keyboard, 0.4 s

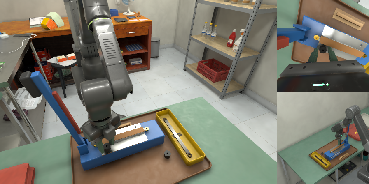R -115 477 335, 0 100 0, 67 0 74, 34. Base. Camera 573, 0 59 80, 100 1 0

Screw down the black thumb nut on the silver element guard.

> f1 q7
